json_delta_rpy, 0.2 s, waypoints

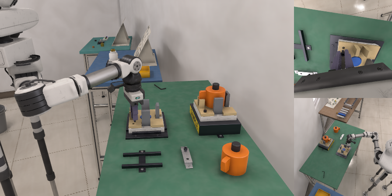R 702 -46 78, 0 1 -100, -46 89 0, 12. Base. Camera 865 -930 559, -11 91 -41, 99 10 -4

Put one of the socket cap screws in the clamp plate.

{"arm": {"position": {"x": -1.6, "y": -0.2, "z": -1.0}, "rotation": {"roll": 0.0, "pitch": 0.0, "yaw": 3.0}, "grip": 0.00}, "base": {"forward": -0.1, "left": -0.1, "turn_left": 0.0}}
